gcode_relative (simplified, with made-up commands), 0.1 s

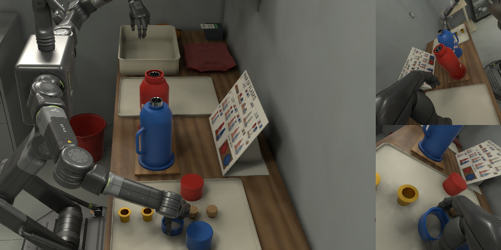R 437 -461 30, 0 0 -100, 35 94 0, 70, tips 15 6 125, 24 90 126, 6 91 125, -10 40 62, -21 40 56. L 325 405 371, 0 0 -100, -43 90 0, 76, tips 15 -1 124, 24 -92 125, 7 -93 125, -10 -40 65, -21 -39 60. Base. Camera 341 -1526 1181, 10 82 -57, 99 -10 4

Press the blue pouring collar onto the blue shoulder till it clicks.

T1 G91 G1 X0.0 Y0.0 Z-0.3 A0.0 B0.0 C0.0 S55.2
T1 M100 (thumb) 0.9 1.1 -0.7
T1 M100 (little) -0.8 0.7 -1.2
